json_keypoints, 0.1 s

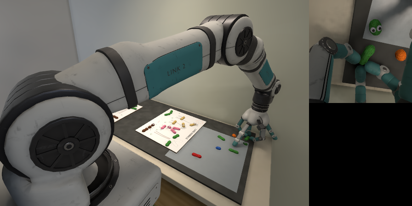R 729 -237 10, 0 0 -100, 66 75 0, 12, tips 0 -14 133, 106 -35 135, 9 12 133, -8 11 132, -108 -35 134. Base. Camera -16 -209 453, 74 51 -43, 58 -81 3
{"arm": {"points": [729.7, -236.2, 130.2, 718.8, -248.6, 10.3, 739.9, -224.5, 10.2], "thumb": [0.0, -14.0, 132.8], "index": [106.0, -34.6, 134.8], "middle": [8.5, 12.4, 132.9], "ring": [-7.5, 10.5, 131.6], "little": [-108.1, -34.8, 133.7]}, "base": [0.0, 0.0, 0.000]}

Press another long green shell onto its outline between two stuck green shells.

{"arm": {"points": [725.3, -231.2, 146.9, 715.0, -242.5, 27.0, 734.8, -220.6, 26.9], "thumb": [0.0, -12.3, 131.6], "index": [104.2, -34.2, 136.2], "middle": [7.6, 10.8, 132.6], "ring": [-7.7, 10.8, 131.6], "little": [-107.8, -35.2, 134.1]}, "base": [0.0, 0.1, 0.000]}
